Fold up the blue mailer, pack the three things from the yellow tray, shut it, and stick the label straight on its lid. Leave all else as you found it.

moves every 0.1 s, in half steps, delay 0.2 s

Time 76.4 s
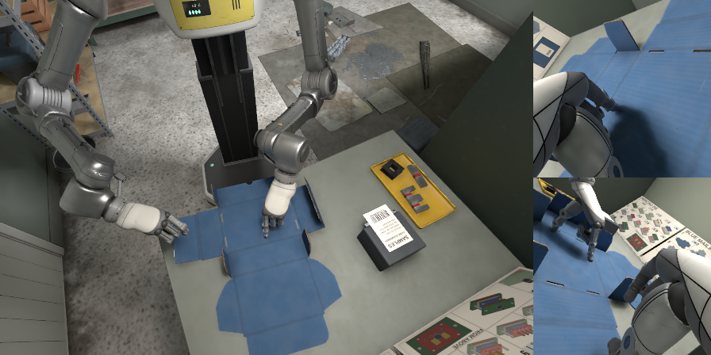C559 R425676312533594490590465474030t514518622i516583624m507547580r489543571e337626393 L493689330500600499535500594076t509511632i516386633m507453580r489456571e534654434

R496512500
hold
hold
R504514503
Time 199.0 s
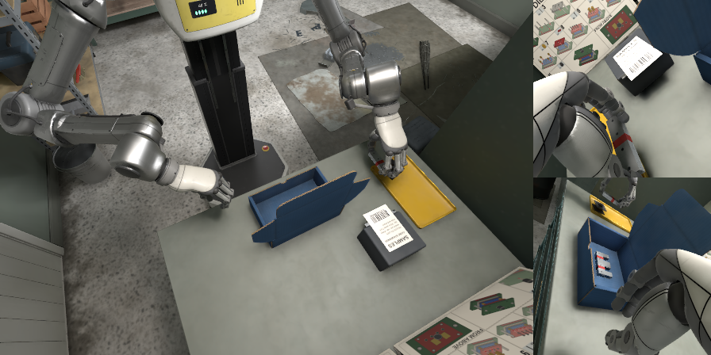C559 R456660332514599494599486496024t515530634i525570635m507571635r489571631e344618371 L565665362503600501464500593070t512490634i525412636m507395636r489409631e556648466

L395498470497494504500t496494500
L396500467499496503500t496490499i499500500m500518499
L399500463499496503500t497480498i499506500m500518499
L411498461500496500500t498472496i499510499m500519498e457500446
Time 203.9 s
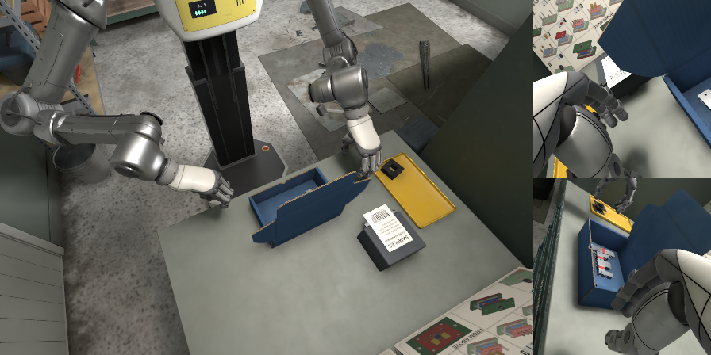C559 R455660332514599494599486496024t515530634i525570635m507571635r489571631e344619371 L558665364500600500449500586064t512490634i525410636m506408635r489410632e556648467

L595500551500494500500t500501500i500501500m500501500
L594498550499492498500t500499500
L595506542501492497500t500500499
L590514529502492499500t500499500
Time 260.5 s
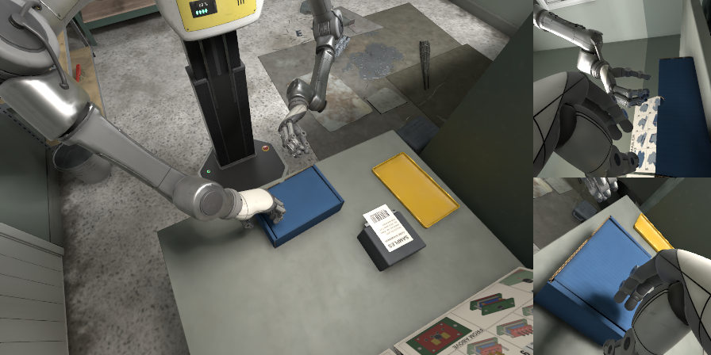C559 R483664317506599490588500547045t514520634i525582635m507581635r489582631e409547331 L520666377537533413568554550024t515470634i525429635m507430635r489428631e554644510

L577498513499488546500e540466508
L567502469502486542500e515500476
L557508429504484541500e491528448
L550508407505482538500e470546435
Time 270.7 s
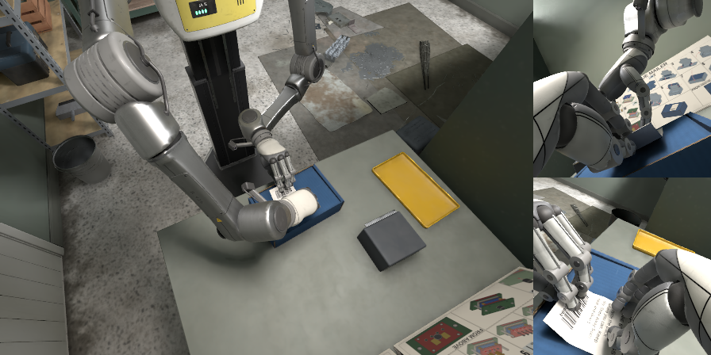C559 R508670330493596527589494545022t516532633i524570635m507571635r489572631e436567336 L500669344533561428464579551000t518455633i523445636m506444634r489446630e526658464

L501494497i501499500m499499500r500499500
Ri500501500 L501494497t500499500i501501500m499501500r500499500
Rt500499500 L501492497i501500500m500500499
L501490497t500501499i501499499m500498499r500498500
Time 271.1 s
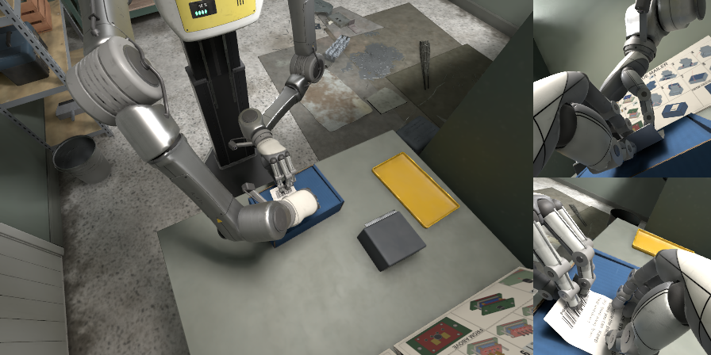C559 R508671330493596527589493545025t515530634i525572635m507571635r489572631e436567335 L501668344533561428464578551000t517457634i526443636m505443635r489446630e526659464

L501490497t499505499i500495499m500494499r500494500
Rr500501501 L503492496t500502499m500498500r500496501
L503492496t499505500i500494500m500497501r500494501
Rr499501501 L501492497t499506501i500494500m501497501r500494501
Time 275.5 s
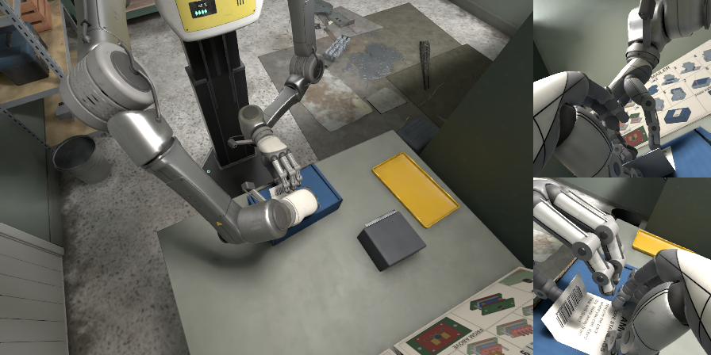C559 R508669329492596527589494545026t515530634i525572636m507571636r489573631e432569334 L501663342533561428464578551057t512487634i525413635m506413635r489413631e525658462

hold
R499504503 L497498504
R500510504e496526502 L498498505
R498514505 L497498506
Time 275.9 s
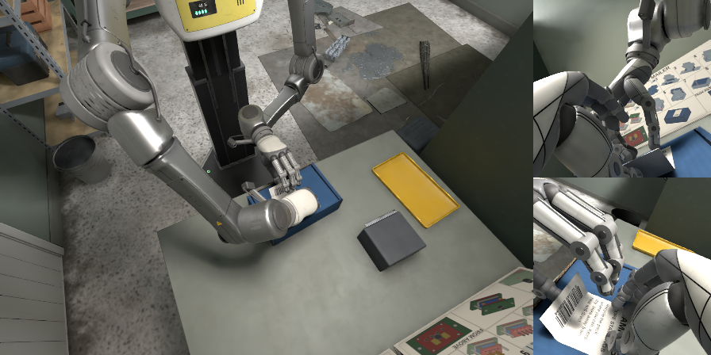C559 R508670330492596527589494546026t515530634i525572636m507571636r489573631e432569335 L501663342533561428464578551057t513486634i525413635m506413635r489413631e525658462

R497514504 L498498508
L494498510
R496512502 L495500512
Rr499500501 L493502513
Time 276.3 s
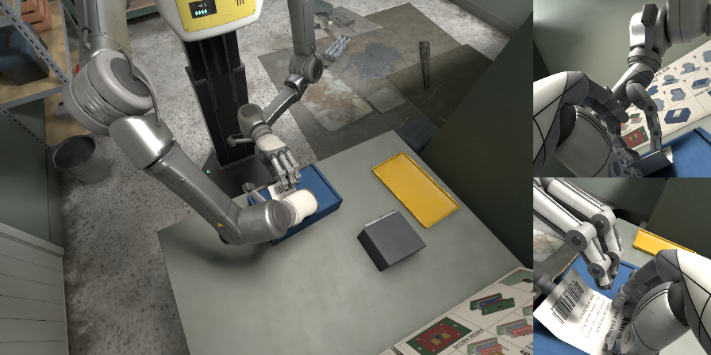C559 R508671330493596527589494546026t515530634i525572636m507571635r489573631e431572334 L500662343533561428464579550057t513486634i525413635m506413635r489413631e525659463

Rm500501500 L492502515
L491500516
L490496519e501500506
Lt499503500
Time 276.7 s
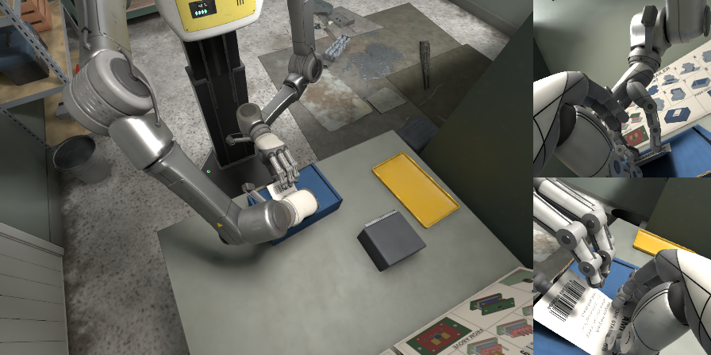C559 R508671330493596527589494546026t515530634i525572636m507572635r489572631e431572334 L499663345534561428464579550054t513484634i525413635m506413635r489413631e525659465

Rr498499501 L498498508t500501500
Lt500499500
Lt500499500
hold
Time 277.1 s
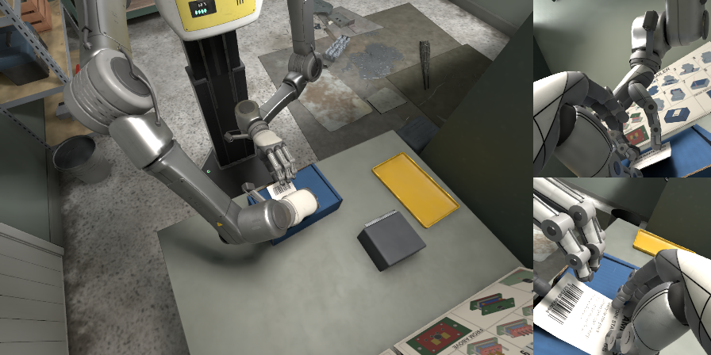C559 R508671330493596527589493546026t515529634i525572636m507572635r489572631e431572334 L498663347533561428464579550056t513486634i525413635m506413635r489413631e525659466

hold
R496512502 L499500498
Rr499500501 L501500497
hold
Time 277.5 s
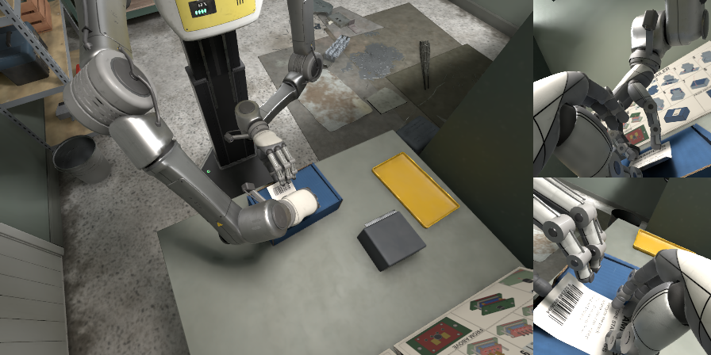C559 R508671330493596527589493546026t515529634i525572636m507572635r489572631e431572334 L498663347533561428464579550056t513485634i525413635m506413635r489413631e525659465

hold
hold
L495498512
Rr499501502 L493496524
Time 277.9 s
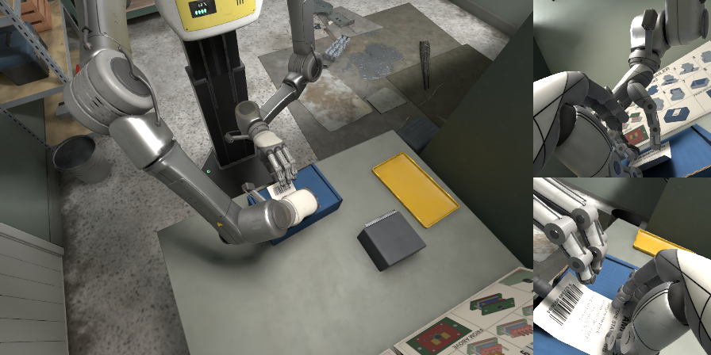C559 R508671330493596527589493546026t515529634i525572636m507572635r489572631e431572334 L498663346533561428464579550056t513485634i525413635m506413635r489413631e525659465

L505490538
R495510503 L523486547
R496504505e494510501 L541480555
R495498507e488508499 L553476560
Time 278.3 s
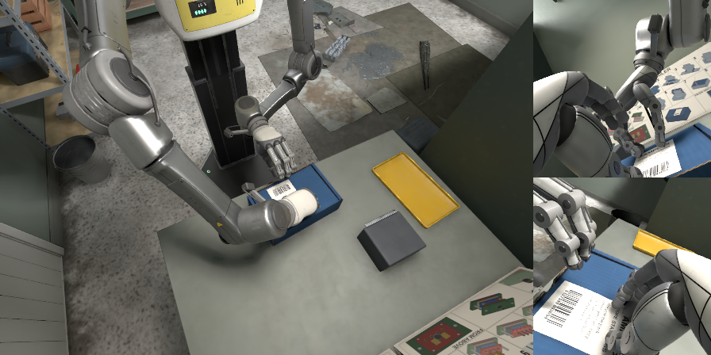C559 R508670330494596526589493546026t515529634i525572636m507572635r488572632e431572334 L500661355533561428464578551056t513485634i525413635m506413635r489413631e526660472

R490490515502502504500e482498496 L559474564
R486486521 L555474561
R491496516r500500499 L533482541
R494510510497502499500r501499499 L512492518
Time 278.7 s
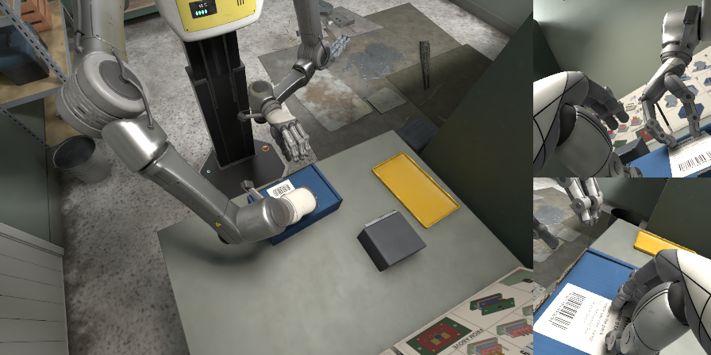C559 R507669332493596527589494545026t515529634i525572636m507572635r488573633e427571333 L511656366533562428464578551056t513485634i525413635m506413635r489413631e536657485

R495516507485502492500
R493508508472502485500r501500499
R491506509466502484500
R492502511469502485500
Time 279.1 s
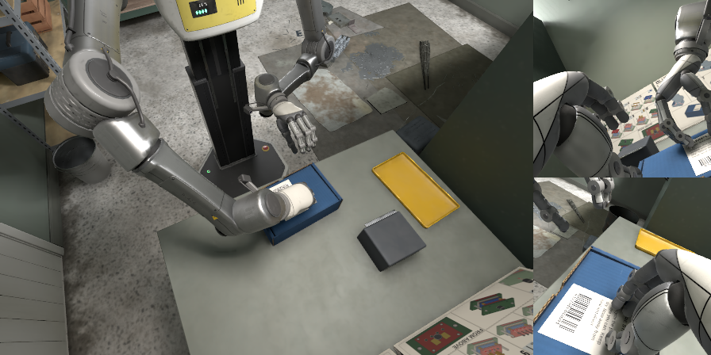C559 R506671333499599514589494544025t515530634i525572636m507572635r489572631e422570332 L512656368533561428464578551056t513485634i525413635m506413635r489413631e538657487

R496496509475502486500
R495486512481500490500
R487482527490500494500
R477480546
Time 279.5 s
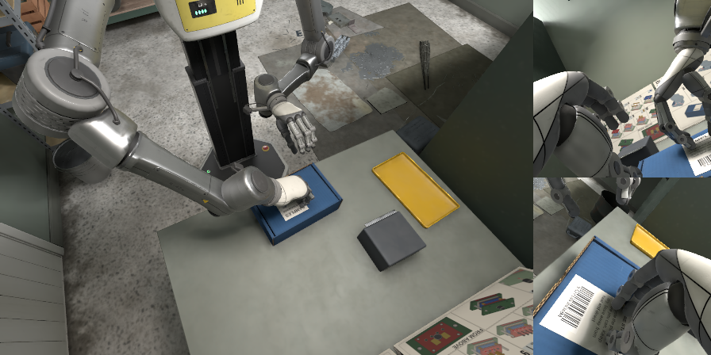C559 R505670334507600498589495545026t515530634i525572636m507572635r489572631e414568330 L512656368533561428464578551056t513485634i525413635m506413635r489413631e538657487

R467488558 L497498504
R467498558
R479510538
R492518515503500501500
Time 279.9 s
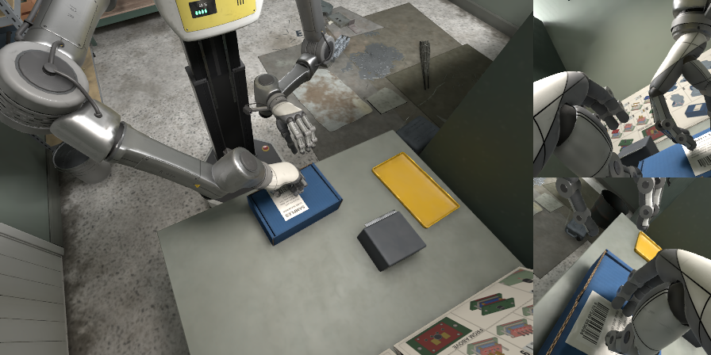C559 R499668346508600497589494545026t515530634i525572636m507572635r489572631e408565330 L512655368533561428464579551056t513485634i525413635m506413635r489413631e537657487

R502516499510500506500
R504508495522498511500
R505500493528498515500
R503496494529498516500
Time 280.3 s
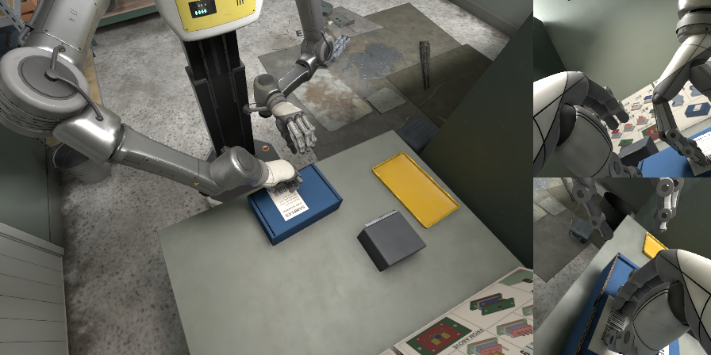C559 R499671346503600507589494545026t515530634i525572636m507572635r489572631e410567330 L512656368533561428464578551056t513485634i525413635m506413635r489413631e537657487

R503494494528498515500
R503494494524498512500
R503496496518500508500
R500498500510500506500
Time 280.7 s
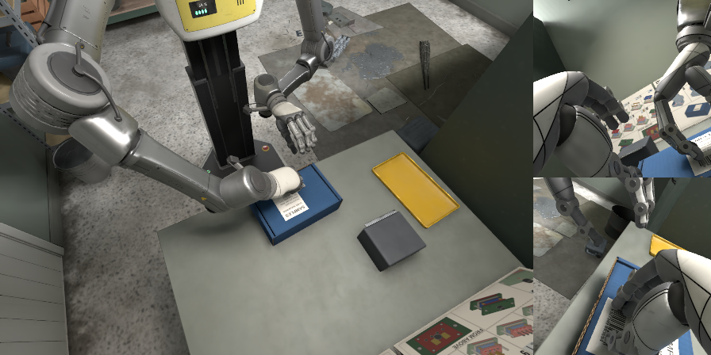C559 R500670345493596526589494545026t515530634i525572636m507572635r489572631e418567331 L512656368533561428464578551056t513485634i525413635m506413635r489413631e537657487

R498498501
R499498503503500501500
hold
R499498503500500500500
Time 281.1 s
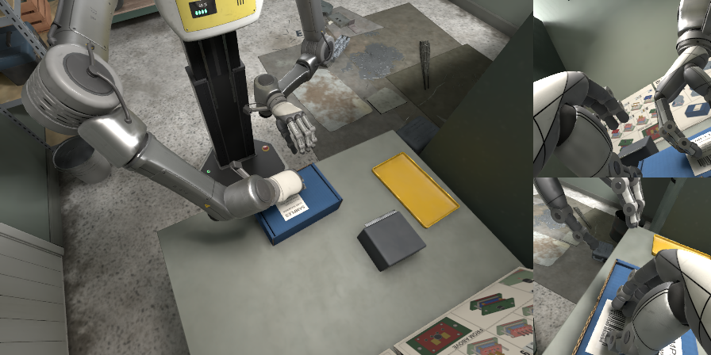C559 R500670345492595529589494544026t515530634i525572636m507572635r489572631e420567331 L512656368533561428464578551056t513485634i525413635m506413635r489413631e537657487

hold
hold
R498500501
hold
L499498503
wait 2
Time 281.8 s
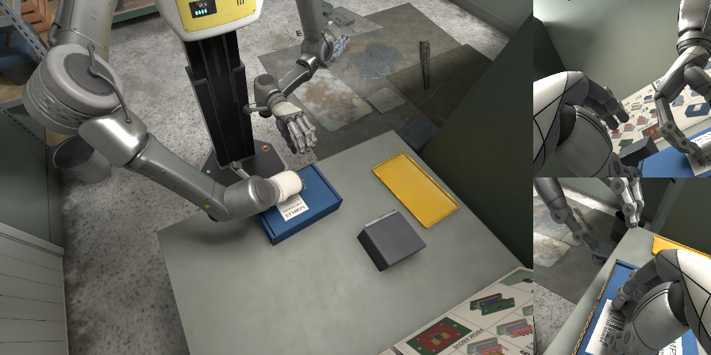C559 R500670344492595529589494544026t515530634i525572636m507572635r489572631e420567331 L512655368533561428464578551056t513485634i525413635m506413635r489413631e537657487

R503496494497500499500 L499500503
R506496486494498497500
R509496484494498497500
R507500487496500497500
R503504494497500499500
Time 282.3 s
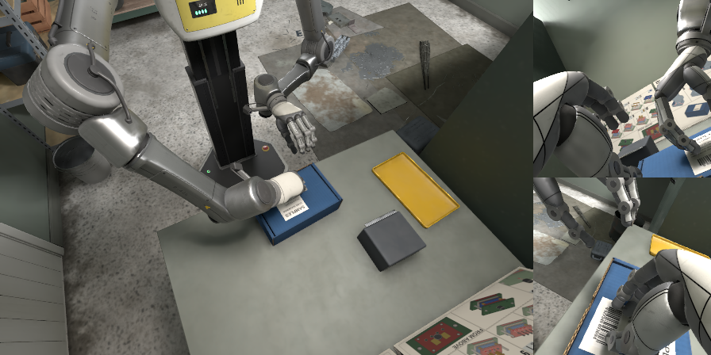C559 R501670342493596527589494545026t515530634i525572636m507572635r489572631e421567331 L512656368533561428464578551056t513485634i525413635m506413635r489413631e537657487

R499510498
R499510503497500499500
R497508504496500497500
R497508504495500498500
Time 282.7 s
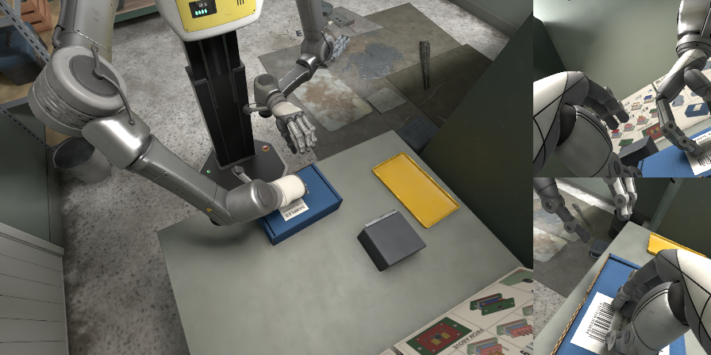C559 R502671341494597525589494545026t515529634i525572636m507572635r489572630e421569332 L512656368533561428464578551056t513485634i525413635m506413635r489413631e537657487

R497508504495500498500r499500501
R497508504496500497500m500499500r499500501
hold
hold
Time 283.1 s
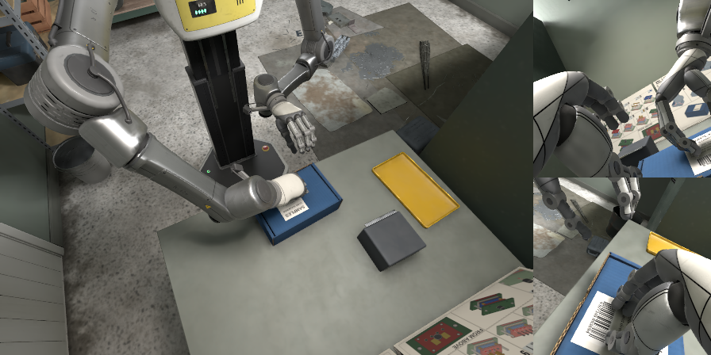C559 R502671341495598521589494546026t515530634i525572636m507572635r489572631e420568331 L512656368533561428464579551056t513485634i525413635m506413635r489413631e537657487

R498502501
R499496503r500501501
R497492506
R492490511
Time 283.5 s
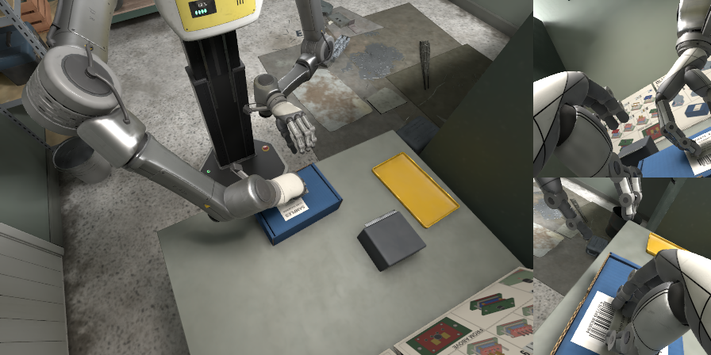C559 R502671341496598521589494546026t515530634i525572636m507571635r488572632e419568331 L512656368533561428464578551056t513485634i525413635m506413635r489413631e537657487

R490490519r500500499
R487494523
R490502519
R492510511
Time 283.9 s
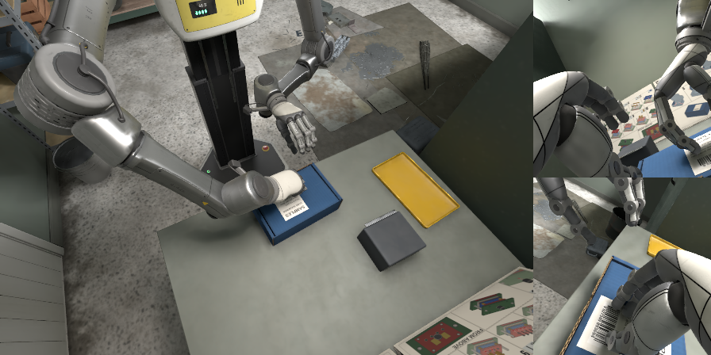C559 R500670344496598522589494546026t515529634i525572636m507571635r488572631e417566331 L512656368533561428464578551056t513485634i525413635m506413635r489413631e537657487

R497512506497500499500
R498512505495500498500
R498508505487502493500
R496508509480502488500
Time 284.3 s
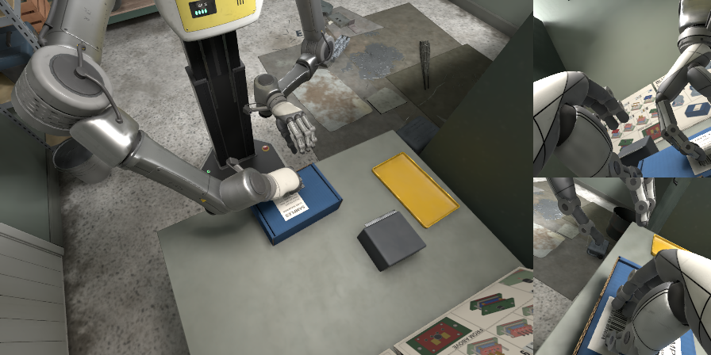C559 R499671345496598519589495546026t515529634i525572636m507571635r488573631e416567331 L512656368533561428464579551056t513485634i525413635m506413635r489413631e537657487

R496508509477502487500t500501500
R496508509476502488500
R496508509475502486500
R496508509477500487500
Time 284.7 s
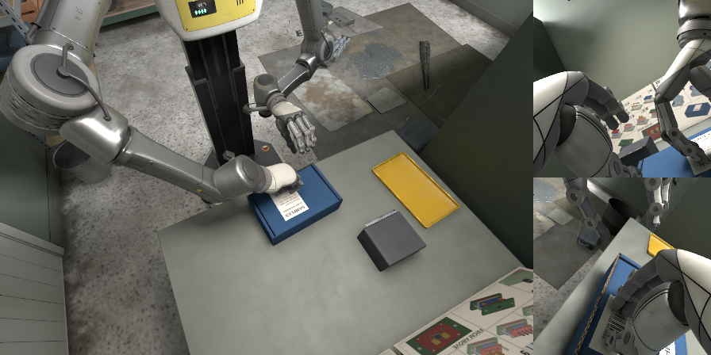C559 R499672346505600501589495545026t515530634i525572636m507571635r488573631e411566330 L512656368533561428464579551056t513485634i525413635m506413635r489413631e537657487

R497508506488500490500
R500508504
hold
hold
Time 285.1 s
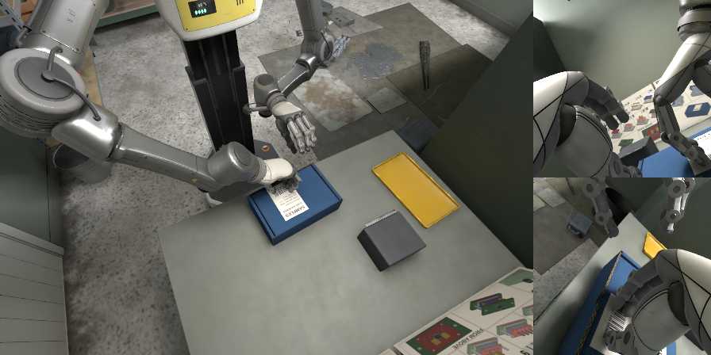C559 R498671346510599493589495545026t515530634i525572636m507571635r488573631e406568330 L512656368533561428464579551056t513485634i525413635m506413635r489413631e537657487

R504504498521498509500
R505498493539498518500
R506490490546498523500t500500501
R501482488540498520500t500498501i500501500m500502500r500502500
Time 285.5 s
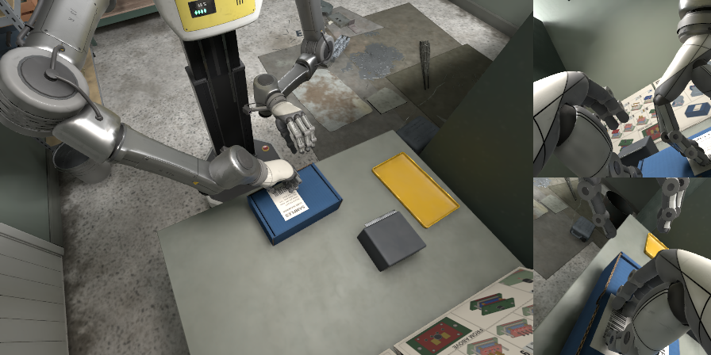C559 R499671346503600506589495546026t515530634i525572636m507571635r488573631e411566330 L512656368533561428464579551056t513485634i525413635m506413635r489413631e537657487

R474468485518502508500t499495500i500505500m500506500r500505500
R440460482496506497500t499492499i500508500m500509500r500508500
R415456477484510491500t498490499i500510500m500510500r500510500
R408458476481512490500r500507500
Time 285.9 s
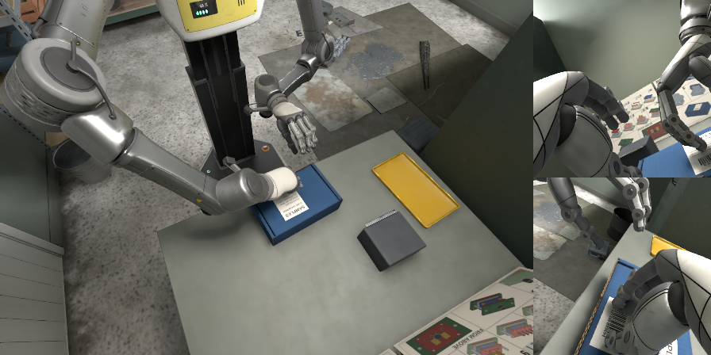C559 R491665342497598519590494543038t514524634i525578636m507579635r488579631e410562330 L512656368533561428464578551056t513485634i525413635m506413635r489413631e537657487

R407462475481512490500
R412464474481510490500
R421468479484510491500
R432470484485508492500
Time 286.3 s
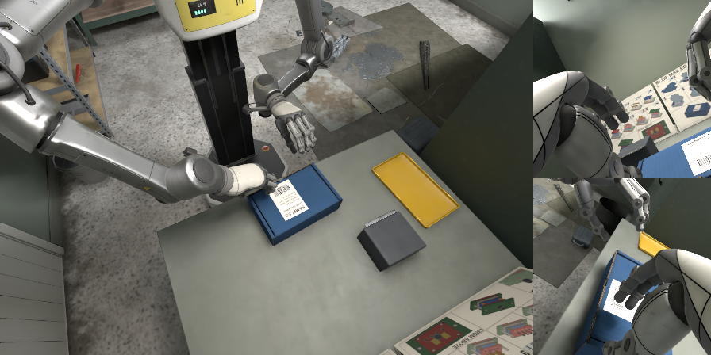C559 R475658337505600507593493537049t513518634i525583636m507584635r488584631e385554331 L512656368533561428464578551056t513485634i525413635m506413635r489413631e537657487

R450478488488506495500
R468486492494504497500
R486494499497502499500
hold
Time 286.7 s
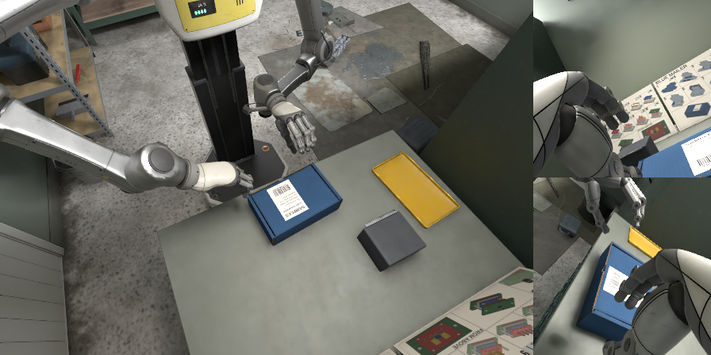C559 R464654333510599498594491533049t513518634i525583636m507584635r488584631e371552336 L512656368533561428464579551056t513485634i525413635m506413635r489413631e537657487

hold
hold
hold
hold
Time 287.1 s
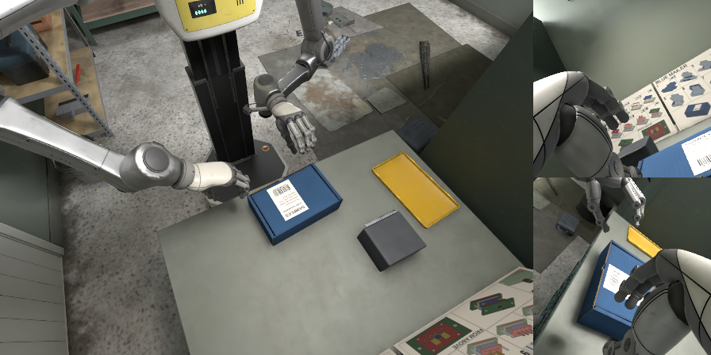C559 R464654333510599498594491533049t513518634i525583636m507584635r488584631e370551336 L512656368533561428464578551056t513485634i525413635m506413635r489413631e537657487

hold
R502498504
hold
hold
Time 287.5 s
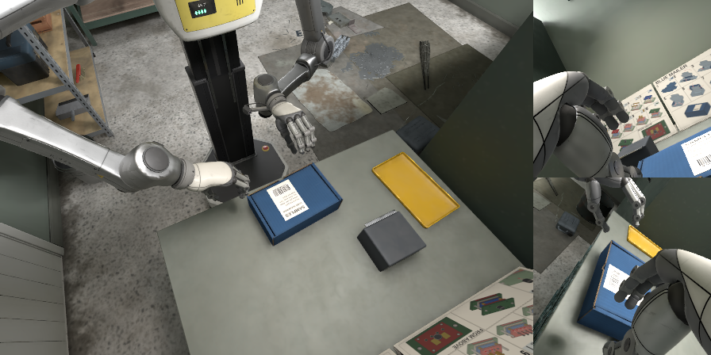C559 R464654333510599498594491533049t513518634i525583636m507584635r488584631e370551336 L512656368533561428464578551056t513485634i525413635m506413635r489413631e537657487

hold
hold
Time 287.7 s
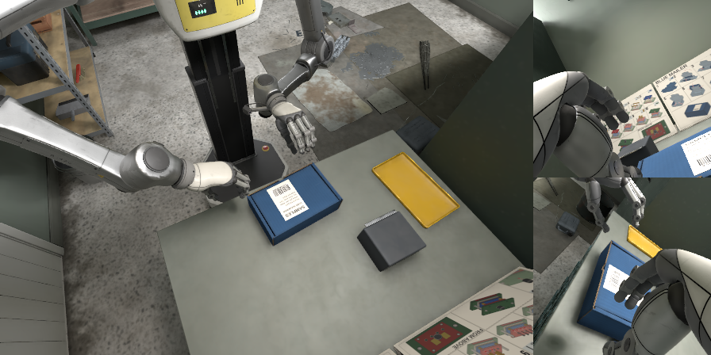C559 R464654333510599498594491533049t513518634i525583636m507584635r488584631e370551336 L512656368533561428464578551056t513485634i525413635m506413635r489413631e537657487

R501498502
done
